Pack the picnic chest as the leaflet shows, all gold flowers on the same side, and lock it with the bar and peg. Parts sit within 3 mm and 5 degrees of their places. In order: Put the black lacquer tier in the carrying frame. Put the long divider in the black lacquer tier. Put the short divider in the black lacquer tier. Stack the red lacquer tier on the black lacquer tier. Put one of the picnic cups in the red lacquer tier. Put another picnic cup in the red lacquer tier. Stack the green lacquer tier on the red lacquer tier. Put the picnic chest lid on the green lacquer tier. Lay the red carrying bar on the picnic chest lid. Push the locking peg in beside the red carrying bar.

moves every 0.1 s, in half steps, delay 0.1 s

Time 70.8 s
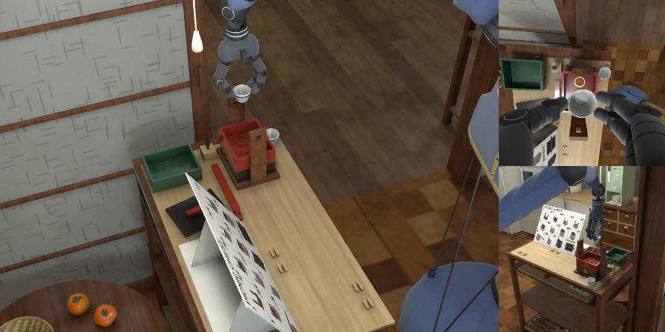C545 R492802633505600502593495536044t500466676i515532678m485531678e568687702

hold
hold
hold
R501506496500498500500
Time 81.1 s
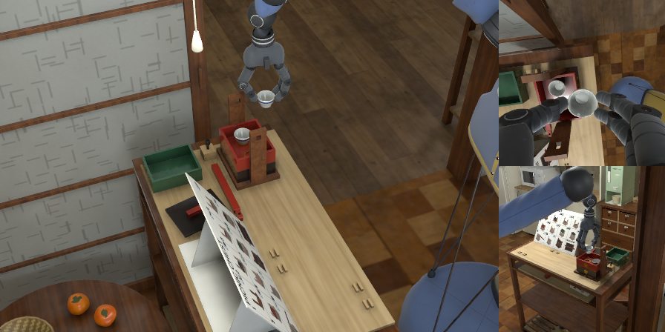C545 R506809634505600501597495523044t500466676i515533678m485532678e570692711

R465466420500480502500
R473474439500486502500
R484482460
R493490481498498502500
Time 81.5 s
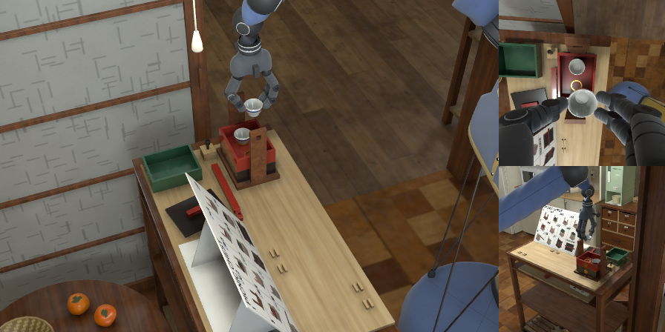C545 R499803619504600502593495536044t500466676i515533678m485532678e565689699

hold
hold
R499504496500500498500
R499514492
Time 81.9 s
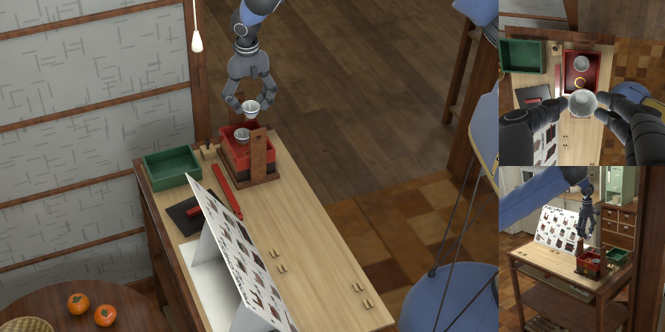C545 R498802617504600501593496537044t500466676i515533678m485532678e565688697

R499532494
R502548498498500500500e484528502
R502566500
R502576500
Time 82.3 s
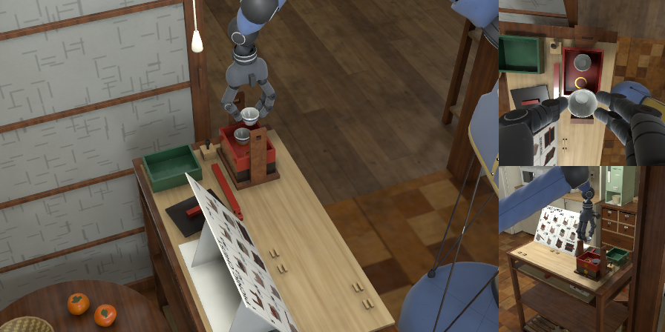C545 R497810616505600501593495537044t500466676i515533678m485532678e562692696

R502578498
R503576495
R503566495e479538495
R502550498
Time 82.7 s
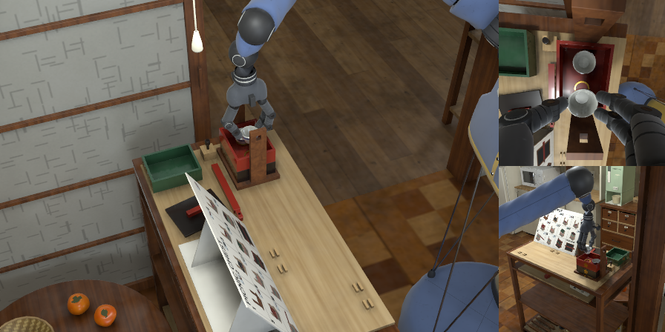C545 R497827616505600501593495537044t500466676i515533678m485532678e557702697

R504532499
R502518500
R502506500
hold
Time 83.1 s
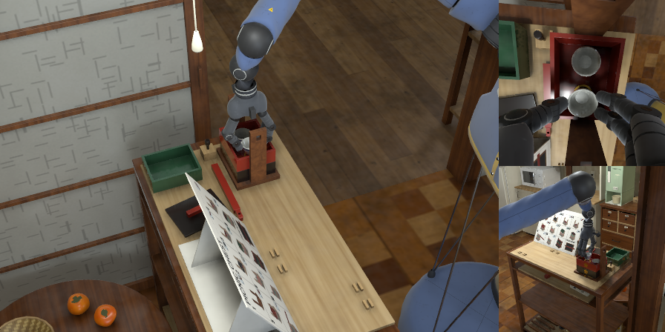C545 R497836616505600501593495537044t500466676i515533678m485532678e555706696

hold
hold
R504498499
R506500501
R506500501
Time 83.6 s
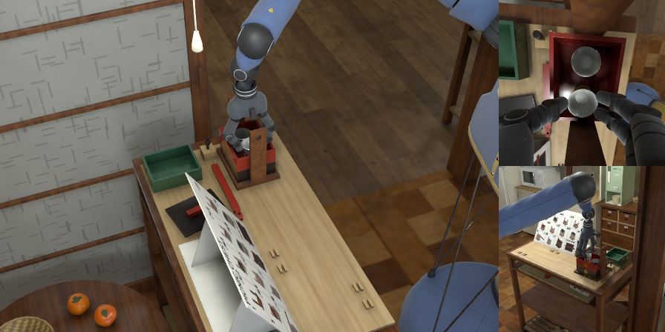C545 R498837617505600501593495537044t500466676i515533678m485532678e555707697

R504500499
R504506497
R502512498
R502512498
